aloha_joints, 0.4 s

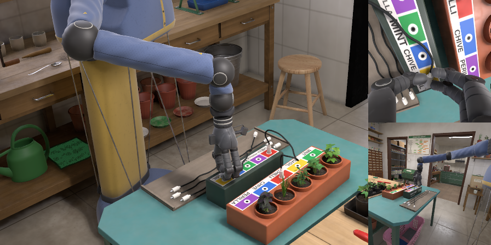R joints 81 59 -96 88 -74 -13 156, 790 -552 877, 9 -11 -99, 79 -60 14, 6, tips 0 -16 158, 15 12 160, -15 12 160. Torso joints 798. Base. Camera 1501 -1843 1878, -49 73 -47, 85 52 -7
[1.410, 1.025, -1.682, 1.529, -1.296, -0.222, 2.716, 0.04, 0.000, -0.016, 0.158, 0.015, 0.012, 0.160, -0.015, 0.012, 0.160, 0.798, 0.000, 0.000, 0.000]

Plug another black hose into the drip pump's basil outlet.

[1.397, 1.020, -1.682, 1.521, -1.283, -0.225, 2.712, 0.05, 0.000, -0.018, 0.158, 0.015, 0.016, 0.160, -0.015, 0.016, 0.159, 0.798, 0.000, 0.000, 0.000]
